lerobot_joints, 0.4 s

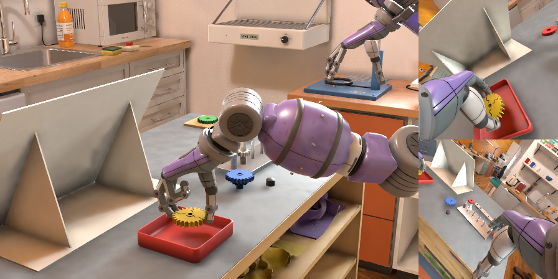R joints 156 17 -80 126 -87 100 -71, 353 38 215, 0 0 -100, 100 0 0, 96, tips 15 -12 123, 21 106 124, 4 106 125, -13 107 122. L joints 88 61 -24 60 69 -76 -21, 589 537 57, 0 1 -100, -100 9 0, 57, tips 16 -8 124, 24 -79 125, 6 -79 125, -10 -43 55. Torso joints 352. Base. Camera 255 1384 489, 31 -90 -31, -95 -32 -1
{"right_j1.pos": 155.6, "right_j2.pos": 16.5, "right_j3.pos": -79.6, "right_j4.pos": 125.9, "right_j5.pos": -86.8, "right_j6.pos": 99.5, "right_j7.pos": -70.6, "right_grip.pos": 100, "right_thumb_x.pos": 14.9, "right_thumb_y.pos": -12.0, "right_thumb_z.pos": 123.1, "right_index_x.pos": 21.1, "right_index_y.pos": 105.6, "right_index_z.pos": 124.2, "right_middle_x.pos": 3.9, "right_middle_y.pos": 106.3, "right_middle_z.pos": 125.3, "right_ring_x.pos": -12.5, "right_ring_y.pos": 106.7, "right_ring_z.pos": 121.6, "left_j1.pos": 87.6, "left_j2.pos": 60.7, "left_j3.pos": -23.5, "left_j4.pos": 60.2, "left_j5.pos": 69.1, "left_j6.pos": -75.9, "left_j7.pos": -20.8, "left_grip.pos": 59, "left_thumb_x.pos": 15.5, "left_thumb_y.pos": -7.7, "left_thumb_z.pos": 124.5, "left_index_x.pos": 24.1, "left_index_y.pos": -79.1, "left_index_z.pos": 125.4, "left_middle_x.pos": 6.2, "left_middle_y.pos": -79.4, "left_middle_z.pos": 125.2, "left_ring_x.pos": -9.9, "left_ring_y.pos": -42.8, "left_ring_z.pos": 55.4, "t1.pos": 352.5, "forward.pos": 0.0, "left.pos": 0.0, "turn_left.pos": 0.0}

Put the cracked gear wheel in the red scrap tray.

{"right_j1.pos": 155.6, "right_j2.pos": 16.5, "right_j3.pos": -79.6, "right_j4.pos": 125.9, "right_j5.pos": -86.8, "right_j6.pos": 99.5, "right_j7.pos": -70.6, "right_grip.pos": 100, "right_thumb_x.pos": 14.9, "right_thumb_y.pos": -12.0, "right_thumb_z.pos": 123.1, "right_index_x.pos": 21.1, "right_index_y.pos": 105.6, "right_index_z.pos": 124.2, "right_middle_x.pos": 3.9, "right_middle_y.pos": 106.3, "right_middle_z.pos": 125.3, "right_ring_x.pos": -12.6, "right_ring_y.pos": 106.7, "right_ring_z.pos": 121.6, "left_j1.pos": 85.8, "left_j2.pos": 58.9, "left_j3.pos": -23.6, "left_j4.pos": 57.6, "left_j5.pos": 68.7, "left_j6.pos": -72.8, "left_j7.pos": -22.5, "left_grip.pos": 43, "left_thumb_x.pos": 16.0, "left_thumb_y.pos": -21.9, "left_thumb_z.pos": 123.7, "left_index_x.pos": 22.5, "left_index_y.pos": -71.2, "left_index_z.pos": 124.4, "left_middle_x.pos": 6.7, "left_middle_y.pos": -73.0, "left_middle_z.pos": 123.9, "left_ring_x.pos": -9.8, "left_ring_y.pos": -42.4, "left_ring_z.pos": 55.7, "t1.pos": 352.5, "forward.pos": 0.1, "left.pos": -0.2, "turn_left.pos": 0.0}
